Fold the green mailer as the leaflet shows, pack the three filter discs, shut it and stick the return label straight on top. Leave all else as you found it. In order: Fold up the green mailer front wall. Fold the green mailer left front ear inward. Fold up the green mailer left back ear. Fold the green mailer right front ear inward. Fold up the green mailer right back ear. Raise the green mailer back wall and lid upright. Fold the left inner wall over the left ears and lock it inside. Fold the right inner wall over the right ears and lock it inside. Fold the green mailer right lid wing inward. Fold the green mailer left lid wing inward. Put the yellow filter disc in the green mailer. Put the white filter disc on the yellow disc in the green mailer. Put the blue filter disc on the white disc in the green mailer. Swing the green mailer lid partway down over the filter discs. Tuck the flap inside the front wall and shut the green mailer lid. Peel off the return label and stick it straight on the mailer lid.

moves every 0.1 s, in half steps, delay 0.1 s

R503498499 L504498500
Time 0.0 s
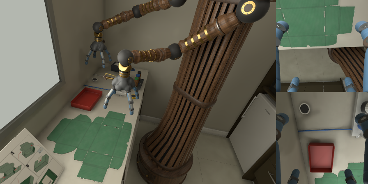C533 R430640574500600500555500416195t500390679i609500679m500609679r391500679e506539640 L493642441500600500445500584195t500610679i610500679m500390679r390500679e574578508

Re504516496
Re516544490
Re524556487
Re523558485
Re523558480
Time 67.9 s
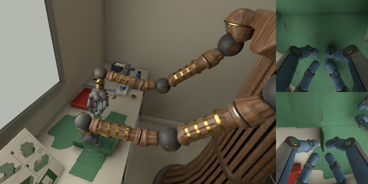C533 R450685458495598480413486453036t500472679i527500679m500527679r473500679e557627475 L460699416511590541550531419032t500528681i524500679m500477679r469498681e556636369

R502518492509500500500 L545498513498492499500t500512504r479502506
R504520496507500499500 L551506519498492499500t500504501r487503503
R502520496507500499500 L548522521498492499500t500494498r499505501
R502524496508500497500 L534540517499494497500t500485495r508506499
R501522498507500499500 L524550510t500485495r513507498
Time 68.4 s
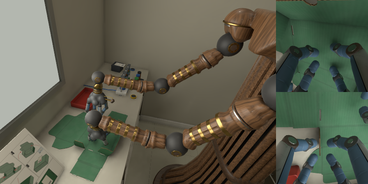C533 R449690457496599488413491452039t500470679i530500679m500529679r471500679e556626472 L468698420505592540555531423041t500537684i524500679m500477679r452491686e567643369

Lt500489496r514510498
L517536506501502489500t500494498r512514499
R500500500 Lt500498499r510516499
Lr506517500
Rt500505500i495500500m500494500r505500500 Lt500505503r501517501
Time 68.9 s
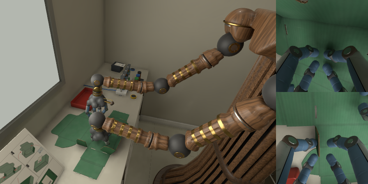C533 R449692457497599490413492452040t500470679i530500679m500529679r471500679e556626472 L469701420505592540556530423021t500517676i524500679m500477679r477491678e568643369

Ri494500500 Lt500507504r497515502
Rt500506500i494500500m500494500r506500500 Lt500509505r494516502
Rt500506499i494500499m500493499r506500499 Lt500510506r492515503
Rt500506500i494500500m500494500r506500500 Lt500512506r490514503
Rt500505500i494500500m500494500r505500500 Lt500513507r488510505
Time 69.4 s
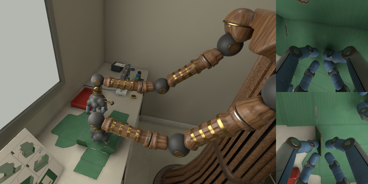C533 R449692457497599490413492452026t500477679i524500679m500523679r477500679e556626472 L470701420506591540556530423020t500517675i524500679m500477679r484503676e567643369

Rt500505500i495500500m500494500r505500500 Lt500515507r486508505
Rt500506499i494500499m500493499r506500499 Lt500516507r485508506
Rt500506499i494500499m500493499r506500499 Lt500517507r484507506
Rt500505500i494500500m500494500r506500500 Lt500518508r483506507
Rt500499500i497500500m500499499r500500499 Lt500519508r481505507
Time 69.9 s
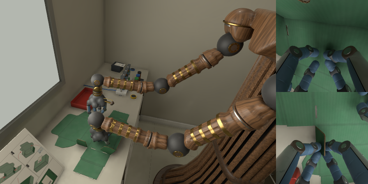C533 R449692457496599490413492452010t500485679i515500679m500514680r484500679e556626472 L470701421507591540556530423022t500518676i524500679m500477679r482506676e567642369

Rt500503498i495500497m500493496r506500497 Lt500520508r480504507
Rt500507495i490500493m499487492r511500493 Lt500521509r479504508
Rt500511494i486499491m499483490r516501491 Lt500522509r479503508
Ri487499492m499485491 Lt500522509r478502509
Rt500509495r513503492 Lt500523509r477501509
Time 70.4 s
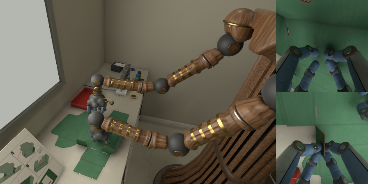C533 R449693457497599490413492452006t500486678i513500678m500512679r486498678e556626472 L470701421507591540556530423023t500520677i524500679m500477679r481507676e567642369

Lt500524509r477500509
Lt500524509r476500509
Rr513504493 Lt500525509r475499509
Lr474498509
Lr474497510
Lt500525509r473496510
R507496495 Lr473495510
R521490488501500507500 Lt500525508r473494509
R536486482503500513500i488497492m498485491r513505492 Lr472493509
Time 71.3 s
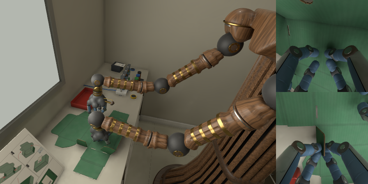C533 R450692457496599491412492452006t500486678i513500678m500512679r487498678e556626472 L470700421507592540556529423025t500522678i524500679m500477679r479506678e567642370

R544488479504500515500 Lr472493509
R547492476505498518500r513507492 Lr473492509
R550498476504498520500 Lr475493508
R549506477505498521500i488495493r513509493 Lt500521507r476494508
R549516477506498523500 Lt500520507r477495508
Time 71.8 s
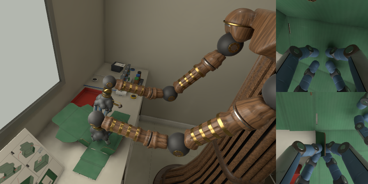C533 R459689454479598496415480452004t500488677i512502678m500512679r486497678e575640471 L470700421507592539556529423028t500525678i524500679m500477679r474500679e567642370

R549526477507498526500t500505497i488492493r513510493 Lt500519507r478496507
R548536479505498525500t500506497i488497493m501485491r514503492
R543544481505498522500 Lt500518507r479497507
R537550483504498515500
R527548486497502510500 Lt500518507r480498507
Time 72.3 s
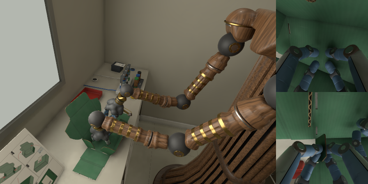C533 R471692450455589503422462449003t500490676i511504677m499512678r486495678e603653467 L470700421506592540556530423028t500524678i524500679m500477679r474498680e566642369

R508536488484508505500 Lt500518507
R494526490475514501500m502486492 Lt500517507r481499507
R489524490470516501500r514507492
R489530490473514500500 Lr482500507
R492540494482510500500r514509492 Lt500516506
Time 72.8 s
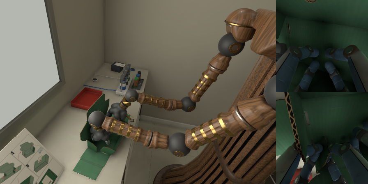C533 R472698447451587494419452466002t500489677i512506677m498511678r486492677e607654467 L470700421506592540556529423027t500524678i524500679m500477679r474498680e566642370

R495546493488504501500r514508493 Lr483501507
hold
R496524494 Lt500515506r484502506
hold
Lr485502506
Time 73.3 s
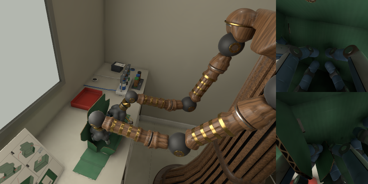C533 R472701447450586491418450473002t500489676i512506677m497511678r486492677e608655467 L470700421506592540556530423027t500524679i524500679m500477679r474498680e566642370

Lt500514506r485503506
Lr486503506
Lt500513505
Lr487504505
L506528501
L512508504
L518484504t500512505r488505505
L522460504
L523444503503500499500t500499500r497504501
L529442492506494501500t500491497r510498496
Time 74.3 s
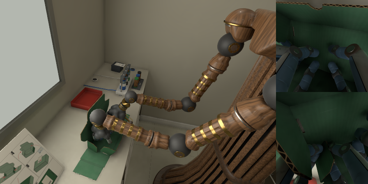C533 R471701447450586491418450473002t500490676i512506677m498511678r486492677e608655467 L473694421507591540557529423039t500535683i524500679m500477679r463503685e569644369

L536452477509484500500t500490496r512497495
L541464467513478500500t500492497r511497495
L542470460515474501500
L544478457514472503500
L544482455516470503500
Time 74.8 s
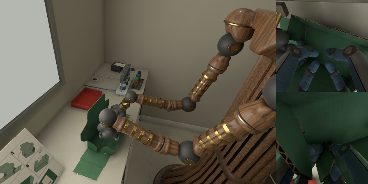C533 R471701447450586491418450473002t500490676i512506677m498511678r486493677e608655467 L482683415499588548567536435028t500524679i524500679m500477679r475500679e581650363

L545486453517468502500
L544488451517468502500
L544492451516468503500
L544494451516468503500
L544496452518468504500
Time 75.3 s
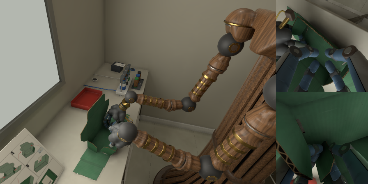C533 R471701447450586491418450473002t500490676i512506677m498511678r486493677e608655467 L494679402478579557582547467027t500524679i524500679m500476679r476500679e610657347

L543500454518468504500
L543506454516468503500
L543514454516470503500
L534530463514476503500
L524546474510482503500e566484466
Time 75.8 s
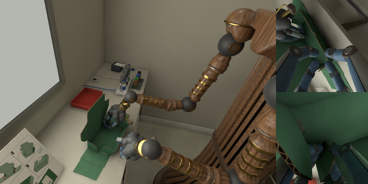C533 R471701447450586491418450473002t500490676i512506677m498511678r486493677e608655467 L504679391460570559585552496027t500524679i524500679m500476679r476500679e631657336

L511558487505490503500
L499560497
L479552505
L461538512
L450520515
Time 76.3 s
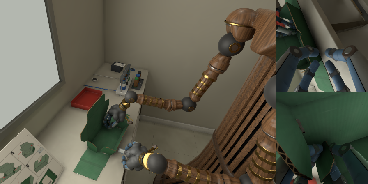C533 R471701447450586491418450473002t500490676i512506677m498511678r486493677e608654467 L504694388454566559585553506027t500524679i524500679m500476679r476500679e637655333

L445504517
hold
L499500502
L518500495
L521500493m501499501
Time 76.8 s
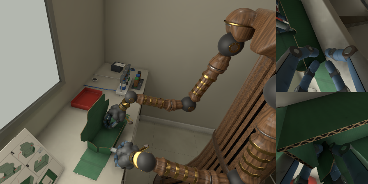C533 R471701447450586491418450473002t500490676i512506677m498511678r486493677e608654467 L496696390454567559585553506027t500524679i524500679m500477679r476500679e632656336

L521500466m500499500
L521500430
L501496411498508504500
L474490412496520507500
L457486430495528511500
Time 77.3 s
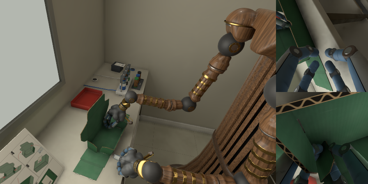C533 R471701447450586491418450473002t500490676i512506677m498511678r486493677e608654467 L499695375455566560584555502028t500524679i524500679m500476679r476500679e632656335

L454482448493532514500
R502520496 L454480462493532514500
L455480469491532513500
L455480473491534513500
L456480476491534513500
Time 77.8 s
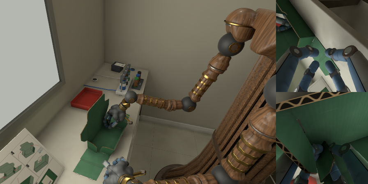C533 R471701447450586491418450473002t500490676i512506677m498511678r486493677e608654467 L487690363466565568572565475028t500524679i524500679m500476679r476500679e607657344

L456480476493534514500
L458480477490532515500
L456480476490532515500
L458480477491532513500
L472486484494522508500
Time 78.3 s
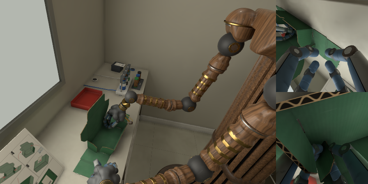C533 R471701447450586491418450473002t500490676i512506677m498511678r486493677e608655467 L475685356479565573550571451028t500524679i524500679m500476679r476500679e581651349

hold
hold
L501498503
hold
hold
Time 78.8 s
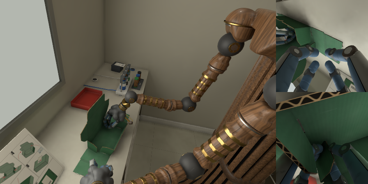C533 R471701447450586491418450473002t500490676i512506677m498511678r486493677e608655467 L473684355482566573545571446028t500524679i524500679m500476679r476500679e578650349

L497498505501502503500
L493494510501504503500
L488492512500504504500
L483490516500506504500e487494496
L479488521502508505500e482494491
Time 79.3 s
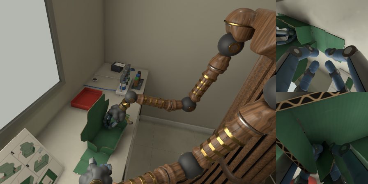C533 R471701447450586491418450473002t500490676i512506677m498511678r486493677e608655467 L471682357483566574541573445028t500524679i524500679m500476679r476500679e576649349

L474484521501508507500e480492490
L473484522502510510500e478490489
L472482524502512510500e478488487
L472482524500512509500e475488483
L471482523499512511500e474488480
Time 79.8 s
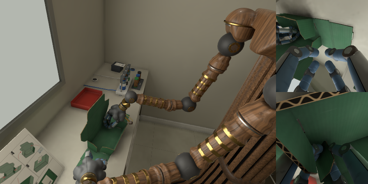C533 R471701447450586491418450473002t500490676i512506677m498511678r486493677e608654467 L464679362485563576531576443028t500524679i524500679m500476679r476500679e571647346

L470484521499512511500e473486478
L473486518499512511500e474486476
L474488516500514509500e474484472
L476492513498514508500e473484469
L481496506496512507500e477484466
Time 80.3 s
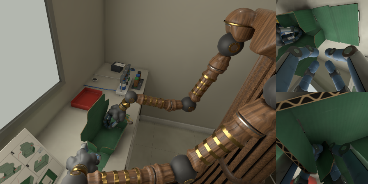C533 R471701447450586491418450473002t500490676i512506677m498511678r486493677e608655467 L456675368490563577516578439028t500524679i524500679m500476679r476500679e563642338

L486500502496512507500e481484466
L487506498495512506500e482482464
L490510493496510504500e482482464
L493514488496510504500e485484463
L497516483494510504500e487484462
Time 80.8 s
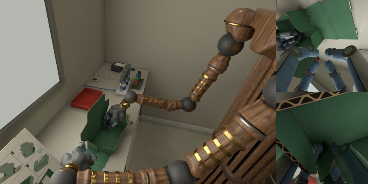C533 R471701447450586491418450473002t500490676i512506677m498511678r486493677e608655467 L452676367495566575504576435028t500524679i524500679m500476679r476500679e558638329

L501520480493508501500e489486463
L502520479496506500500e492486467
L504522478496506500500e493486470
L506520479494506499500e494486471
L506520479494504499500e495490473
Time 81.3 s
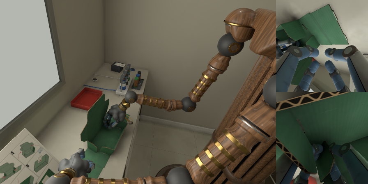C533 R471701447450586491418450473002t500490676i512506677m498511678r486493677e608655467 L453682361500569572499572431028t500524679i524500679m500476679r476500679e556634320

L507518481496502500500e497492479
L506516483496502498500e497492483
L506510487e495492487
L504506491498502499500
L504504497
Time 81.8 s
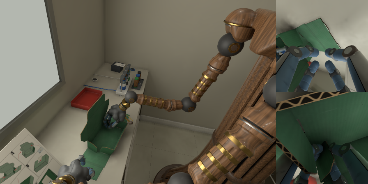C533 R471701447450586491418450473002t500490676i512506677m498511678r486493677e608655467 L454687357502572570498570429028t500524679i524500679m500476679r476500679e556633315

hold
hold
hold
R502522496 L503514504
R502524496 L506530505500498500500
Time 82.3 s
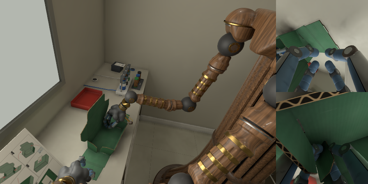C533 R471701447450586491418450473002t500490676i512506677m498511678r486493677e608655467 L454688356503572569497570428028t500524679i524500679m500476679r476500679e556633315

L507536508
R502526496 L505536507499498502500
R502528496 L504536504
R502530496 L504534504
R501530494 L505522509
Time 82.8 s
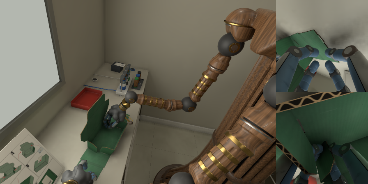C533 R471702447450586491418450473002t500490676i512507677m498512678r486493677e609655467 L456697357502572570498570428028t500524679i524500679m500476679r476500679e558635317

L503508513
R500528491 L504502515
L505500516500498500500t500501500
L503498513507498499500
L504496511514500498500
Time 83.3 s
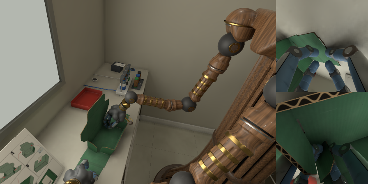C533 R471702447450586492418450473001t500490676i512507677m497511678r486493677e608655467 L456699360501572570498570428029t500525679i524500679m500476679r476500679e559636318

L505494509516502499500
L504492511518500500500t500497499
L504490511523500498500t500495498
L505486512528500498500t500492497
L506480514525500499500t500490496
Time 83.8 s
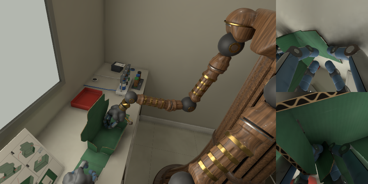C533 R471702446450586492418450473001t500490676i512507677m497511678r486493677e608655467 L457696359501558581499581442034t500530681i524500679m500476679r476500679e557634317

L506480519521502499500t500489496
L507488521514502498500t500490496
hold
L503502517504500500500t500501501
L502504514t500506504
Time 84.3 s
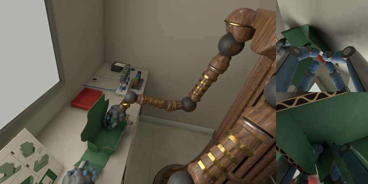C533 R471702446450586492418450473001t500490676i512507677m497511678r486493677e608654467 L457692360502551586499586449018t500514673i524500679m500476679r476500679e556634317

Lt500509506
L502502514t500511507
L504492520496500498500t500513507
L506482528491500500500t500513507
L508480533488500501500t500513506
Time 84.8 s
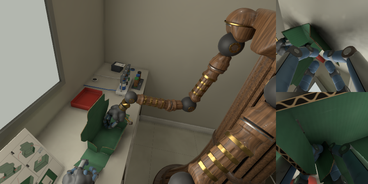C533 R471702446450586492418450473001t500490676i512507677m497511678r486493677e608654467 L457689361501554584499584446024t500520677i524500679m500476679r476500679e558635317

L509482536487500498500t500511506
L508484538487500498500t500511505
L509486540487500500500t500510505
L514492554482502500500t500510504e516514512
L516498568480502499500
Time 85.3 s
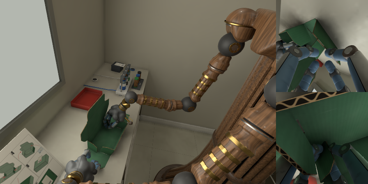C533 R471702446450586492418450473001t500490676i512507677m497511678r486493677e608655467 L459684368501567574498574433026t500522678i524500679m500476679r476500679e562639320

L519506574486500497500
L517512573492498494500t500514506
L513518569494494486500t500517508
L507522557493490479500t500518508
L497514521487492476500t500518508
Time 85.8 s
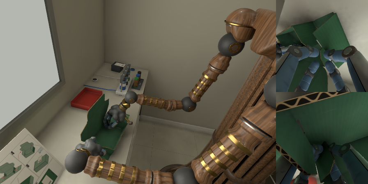C533 R471702447450586492418450473001t500490676i512507677m497512678r486493677e608655467 L463685384504574567506567426031t500527681i524500679m500476679r476500679e563641325

L488498483481494475500t500506502
L485492463480490477500t500501500
L485494463482484478500t500493497
L486496464486478480500t500489495
L488498465486476482500t500490496
